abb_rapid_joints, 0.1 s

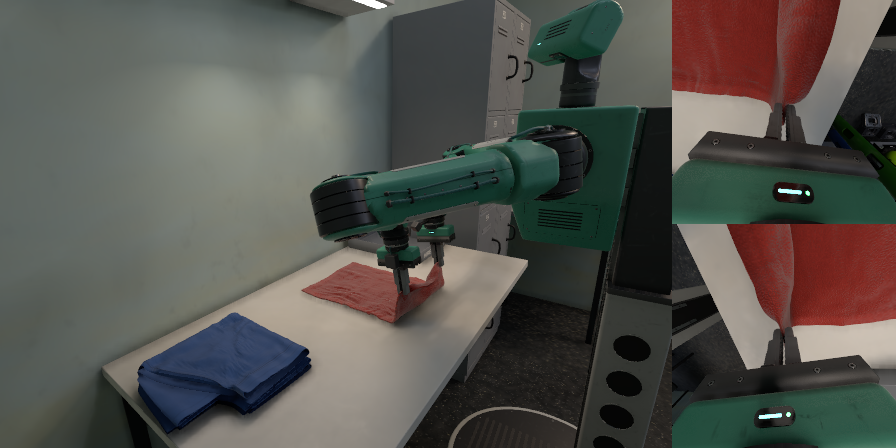R joints 79 23 -105 119 -99 76 9, 371 -26 107, -17 2 -98, 98 -5 -17, 4. L joints 81 51 -108 126 80 -76 -16, 386 207 107, -17 1 -99, -98 6 17, 7. Torso joints 710. Base. Camera 0 1029 572, 57 -77 -29, -81 -58 -4
T_ROB_R: MoveAbsJ [78.9,23.4,-104.6,118.6,-98.6,76.3,9.5], vmax, fine, tool0;
T_ROB_R: g_MoveTo 4.3;
T_ROB_L: MoveAbsJ [81.4,50.9,-108.1,126.5,79.9,-76.1,-16.4], vmax, fine, tool0;
T_ROB_L: g_MoveTo 6.9;
Set_torso [710.0];
Set_base [0.0,0.0,0.0];

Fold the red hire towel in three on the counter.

T_ROB_R: MoveAbsJ [78.9,23.9,-103.4,114.7,-94.3,76.7,4.3], vmax, fine, tool0;
T_ROB_R: g_MoveTo 0.8;
T_ROB_L: MoveAbsJ [81.8,49.5,-107.1,122.3,84.4,-77.3,-20.0], vmax, fine, tool0;
T_ROB_L: g_MoveTo 7.9;
Set_base [-0.1,0.0,0.0];
